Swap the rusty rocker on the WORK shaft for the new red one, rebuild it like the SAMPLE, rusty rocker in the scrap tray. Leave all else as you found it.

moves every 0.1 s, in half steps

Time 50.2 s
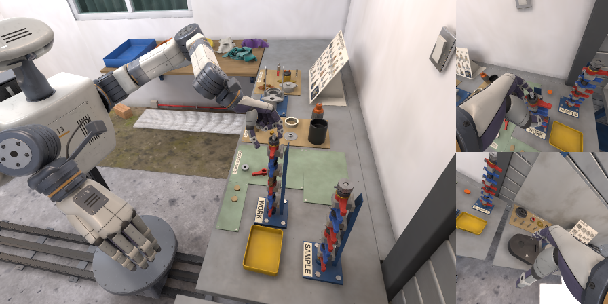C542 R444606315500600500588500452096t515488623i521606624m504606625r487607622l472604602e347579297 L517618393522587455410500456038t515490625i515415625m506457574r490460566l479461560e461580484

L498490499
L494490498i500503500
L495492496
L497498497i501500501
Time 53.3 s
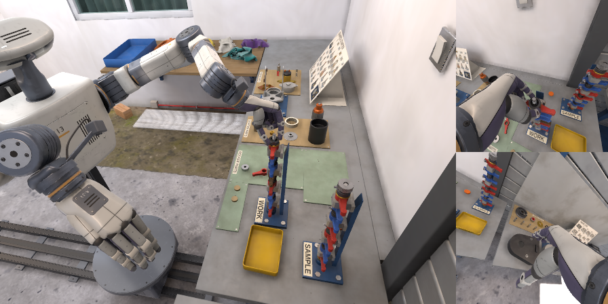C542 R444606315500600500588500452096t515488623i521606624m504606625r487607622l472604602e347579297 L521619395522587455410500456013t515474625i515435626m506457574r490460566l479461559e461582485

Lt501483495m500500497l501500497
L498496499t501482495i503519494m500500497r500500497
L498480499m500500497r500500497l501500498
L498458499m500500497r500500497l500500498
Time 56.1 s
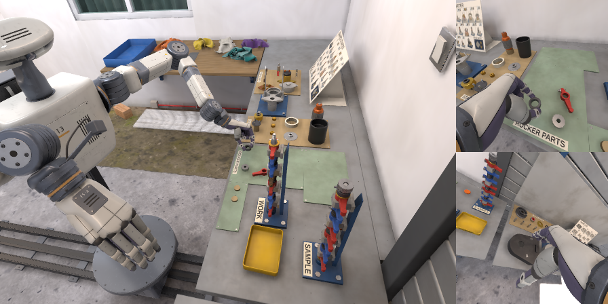C542 R444606315500600500588500452096t515488623i521606624m504606625r487607622l472604602e347579297 L504690468523587455410500456013t516474625i516436626m507455563r490457556l478458551e432613541

L498568506
L499554502
L500538500
L500524500
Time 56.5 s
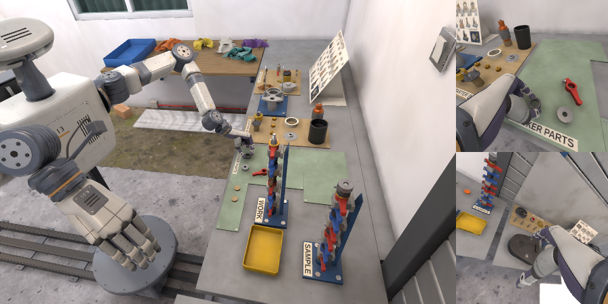C542 R444606315500600500588500452096t515488623i521606624m504606625r487607622l472604602e347579297 L504702468522587455410500456013t516474625i516436626m507455563r490457556l478458551e437615538

L500512500
hold
hold
hold
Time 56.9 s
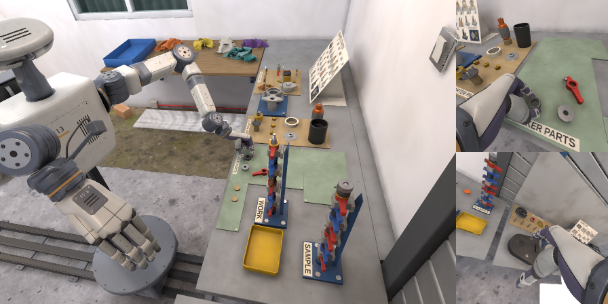C542 R444606315500600500588500452096t515488623i521606624m504606625r487607622l472604602e347579297 L504704468522587455410500456013t516474625i516436626m507455563r490457556l478458551e437615537

Lt501486497i502514496
Lt500495499i500505499
Lt500501500i500499500
Lt500503500i500497500
Lt500505500i500495500
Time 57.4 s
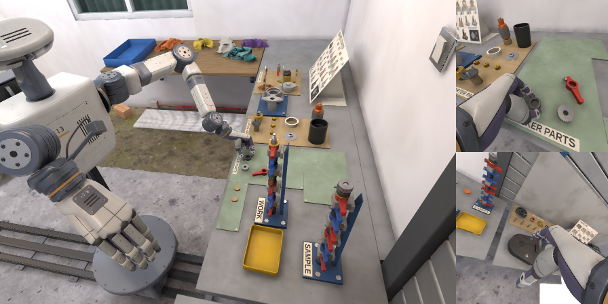C542 R444606315500600500588500452096t515488623i521606624m504606625r487607622l472604602e347579297 L504704468523587456410500456016t516476625i515434626m507455563r490457556l478458551e437615537

Lt499514499i500485499m500501505r500500503l500502503
Lt499515499m500502507r500501504l501503505
Lt499512499m500501509r500502507l500501503
Lt500504500i500499500m500500506r500501504l501501505
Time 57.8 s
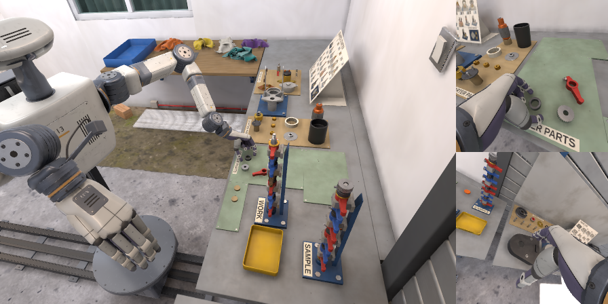C542 R444606315500600500588500452096t515488623i521606624m504606625r487607622l472604602e347579297 L504704468522587456410500456036t515490624i515420625m507457570r490459560l478460555e437615537

Lt500498500m500499504r500500503
L500498500t500496500r500500502l501501504
Lt500496500r500500502
L500494500t500496500m500500501r500500502
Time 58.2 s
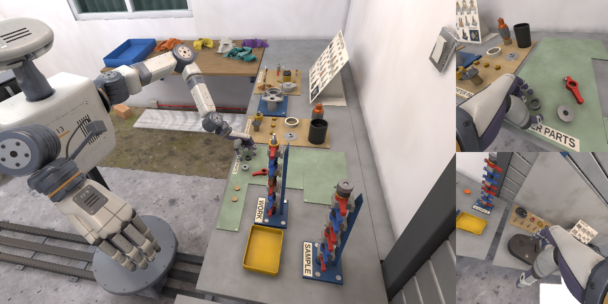C542 R444606315500600500588500452096t515488623i521606624m504606625r487607622l472604602e347579297 L504703468523587456410500456034t515488624i515421625m507456574r490459564l479461559e437615537

L500480500
L501460498r500501501
L503432490
L503412480
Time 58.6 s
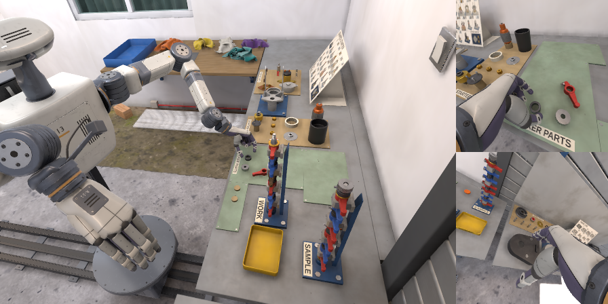C542 R444606315500600500588500452096t515488623i521606624m504606625r487607622l472604602e347579297 L504698468523587456410500455031t515485624i515421625m507456574r490460566l479461559e434614540

L504406464
L506408448
L509410438
L510414434501500498500
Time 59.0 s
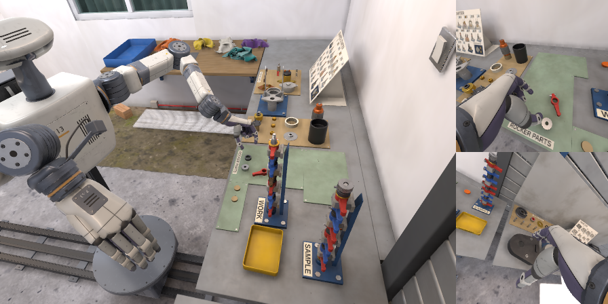C542 R444606315500600500588500452096t515488623i521606624m504606625r487607622l472604602e347579297 L505676458523587456410501455031t515485624i515421625m507456574r490460566l479461559e435612539

L512412435
L510414434e540470461
L510414436
L510414436501500498500
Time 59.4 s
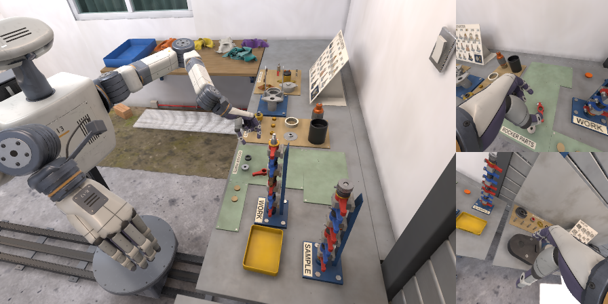C542 R444606315500600500588500452096t515488623i521606624m504606625r487607622l472604602e347579297 L507658445524587456411502455031t515485624i515421625m507456574r490460566l479461559e443606532

L510414434
L510412434501500498500
L510414436
L510414434501500498500e533456441
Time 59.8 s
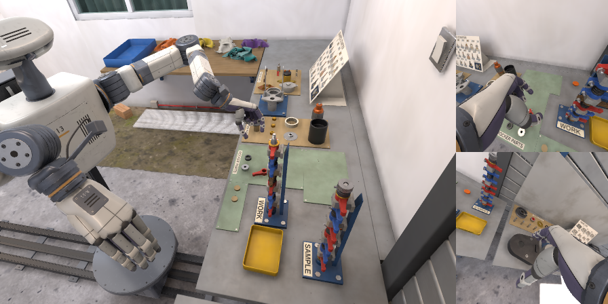C542 R444606315500600500588500452096t515488623i521606624m504606625r487607622l472604602e347579297 L509640431524586456411503455031t515485624i515421625m507456574r490460566l479461559e451600521

L510414434e530452438
L510414436e526454437
L510414434501500498500e523454434
L512420435
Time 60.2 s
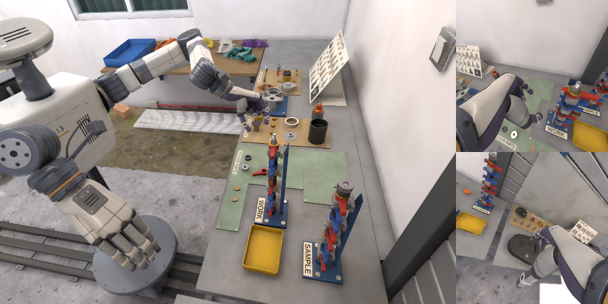C542 R444606315500600500588500452096t515488623i521606624m504606625r487607622l472604602e347579297 L511622418525586456411503455031t515485624i515421625m507456574r490460566l479461559e457590508

L516434434
L521452433
L525482439
L527510447501500498500
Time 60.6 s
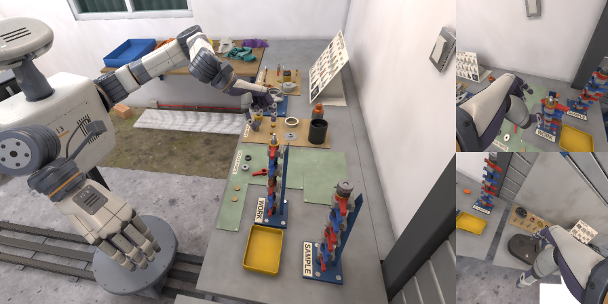C542 R444606315500600500588500452096t515488623i521606624m504606625r487607622l472604602e347579297 L515612404525587457411504455031t515485624i515421625m507456574r490460566l479461559e460584493

L523526463
L518530474
L513530483e505504481
L508528486
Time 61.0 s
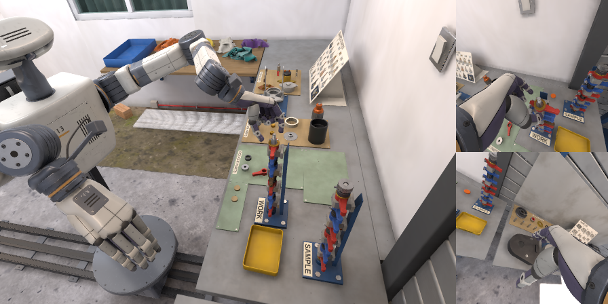C542 R444606315500600500588500452096t515488623i521606624m504606625r487607622l472604602e347579297 L519618398526587457411504455031t515485624i515421625m507456574r490460566l479461559e462586487

L508526486
L508526488
L504516493
L501506498
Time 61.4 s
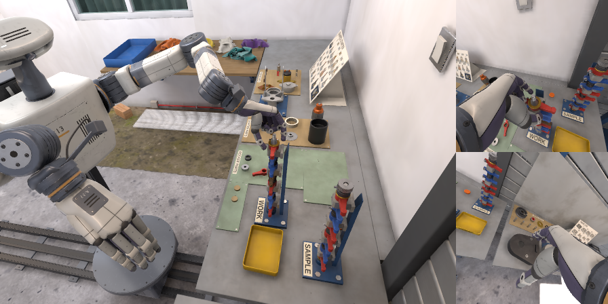C542 R444606315500600500588500452096t515488623i521606624m504606625r487607622l472604602e347579297 L521622395526586457411505455031t515485624i515421625m507456574r490460566l479461559e463587485

hold
hold
Lt500496500i500505500
hold
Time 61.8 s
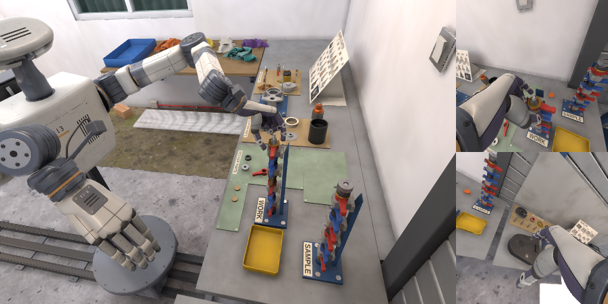C542 R444606315500600500588500452096t515488623i521606624m504606625r487607622l472604602e347579297 L520622395526586457411505455030t515484624i515422625m507456574r490460566l479461559e463587485

Lt500496500i500505500
Lt500497500i500504500
Lt500497500i500504500
Li500504500
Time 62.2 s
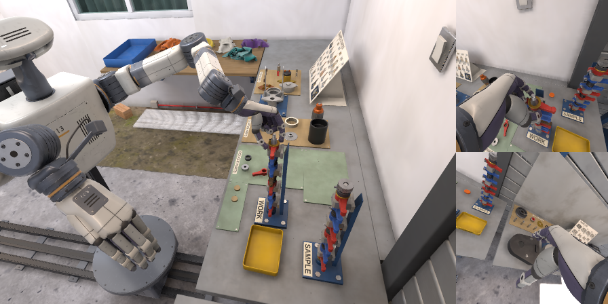C542 R444606315500600500588500452096t515488623i521606624m504606625r487607622l472604602e347579297 L520622395526586457411505455022t515480624i515428625m507456574r490460566l479461559e463587485

Lt500497500i500504500
Lt500497500i500504500
Lt500497500i500505500
Lt500497501i499500500
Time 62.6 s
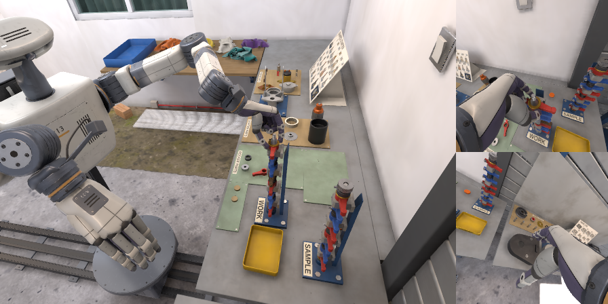C542 R444606315500600500588500452096t515488623i521606624m504606625r487607622l472604602e347579297 L521622395526586457411505455017t516477624i515432626m507456574r490460566l479461559e463587485

Lt500497501i500499500
Lt499501500i500502500
Lt500496499i501507499m500500499
Lt500491497i501512497m500500497r500500497l500500498
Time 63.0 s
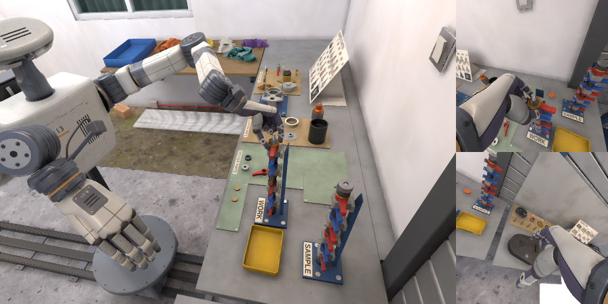C542 R444606315500600500588500452096t515488623i521606624m504606625r487607622l472604602e347579297 L521622395526586457411505455016t515475624i515432626m507456574r490460566l479461559e463587485

Lt501488497i502514496l501500497
Lm500500497r500500497
L500488500t501488498i502513497m500500497r500500497l501499497
L500470500m500500497r500500497
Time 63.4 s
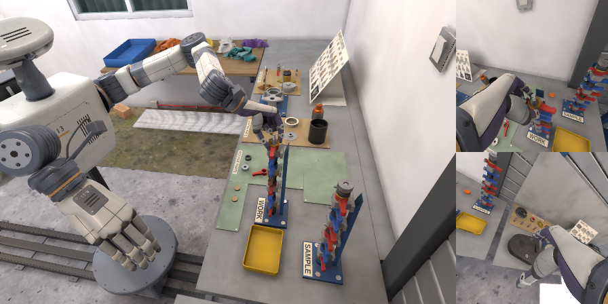C542 R444606315500600500588500452096t515488623i521606624m504606625r487607622l472604602e347579297 L521622395526586457411505455014t515474624i516434625m507456570r490460562l479461556e463587485

L498448499m500500497r500500497l500500498
L498434501m500500497r500499497l500500498
L483440518e488472513
L455462543m500500497r500499498l500499498e485480546
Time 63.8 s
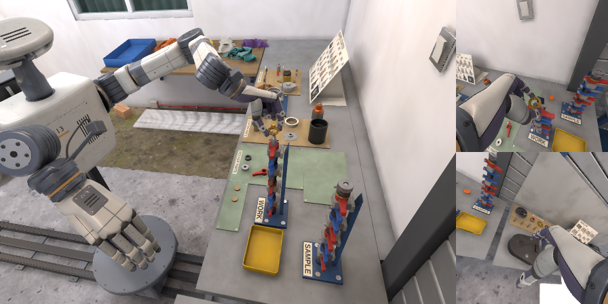C542 R444606315500600500588500452096t515488623i521606624m504606625r487607622l472604602e347579297 L519610396526586457411505456014t515475625i516435625m507456566r490459559l479460553e462583485

L434494565e482496572
L428520571e482510580
L437550563m500499498r499499499l500499499
L451578549
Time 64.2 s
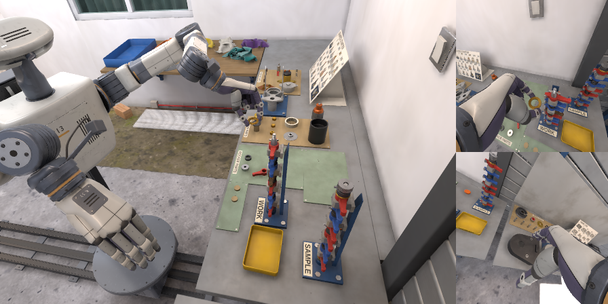C542 R444606315500600500588500452096t515488623i521606624m504606625r487607622l472604602e347579297 L506613410527586457411505455014t515475625i516435625m507456564r490459557l479459552e458584501

L466600532
L475608524r500499499l500499499e498540529
L478608521e499540525
L478608521e500542521
